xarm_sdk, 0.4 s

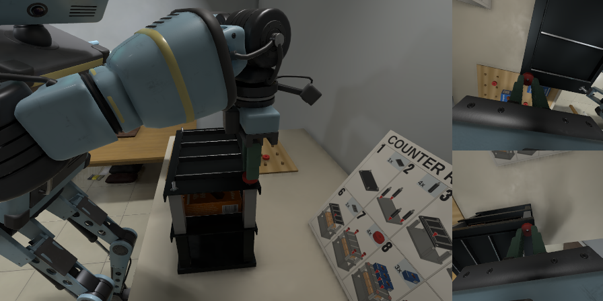R 616 -232 1075, 0 1 -100, 23 -97 -1, 17. L 575 8 1075, 0 0 -100, -99 -17 0, 17. Base. Camera 602 -588 1307, -7 87 -48, 100 7 -2
right.set_servo_cartesian([615.8, -231.9, 1075.2, -179.6, -0.2, 13.3])
right.set_gripper_position(129)
left.set_servo_cartesian([574.9, 7.8, 1074.9, -179.9, 0.1, -80.5])
left.set_gripper_position(131)
base.move(0.0, 0.0, 0.0)

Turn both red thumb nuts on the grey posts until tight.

right.set_servo_cartesian([615.7, -231.8, 1075.2, -179.6, -0.3, 62.7])
left.set_servo_cartesian([574.9, 7.7, 1074.9, -179.8, 0.1, -31.6])
